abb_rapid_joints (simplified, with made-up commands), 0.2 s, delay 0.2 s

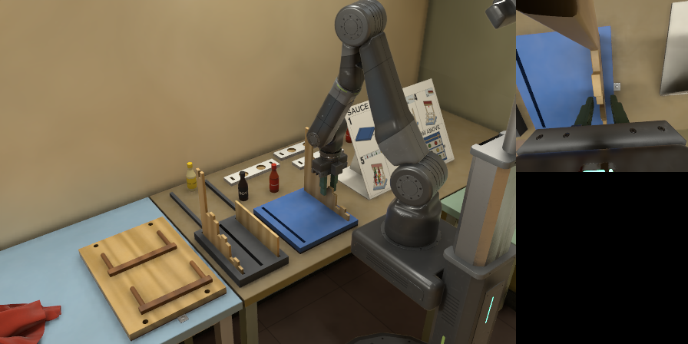R joints -17 35 120 1 25 17, 376 33 911, 0 1 -100, 0 -100 -1, 30. Torso joints 521. Base. Camera -660 986 1844, 71 -47 -53, -56 -83 -3
MoveAbsJ [-17.5,34.9,120.4,0.8,24.7,16.7], v10, fine, tool0;
g_MoveTo 30.3;
Set_torso [521.3];
Set_base [0.0,0.0,0.0];

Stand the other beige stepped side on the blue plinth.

MoveAbsJ [-21.8,24.7,118.2,0.6,37.1,21.3], v300, fine, tool0;
Set_base [0.0,0.1,0.0];
